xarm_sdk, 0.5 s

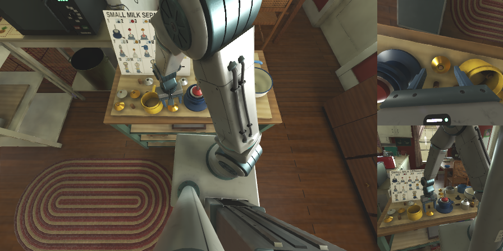R 338 256 68, -1 -1 -100, -32 95 -1, 70. Base. Head 3 69. Camera -20 153 678, 36 2 -93, 5 -100 0
arm.set_servo_cartesian([338.3, 255.9, 68.1, -179.5, -0.5, -161.6])
arm.set_gripper_position(541)
base.move(0.0, 0.0, 0.0)
head.move(3.0, 68.8)

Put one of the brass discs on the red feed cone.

arm.set_servo_cartesian([337.9, 256.3, 62.6, -179.7, -0.4, -161.7])
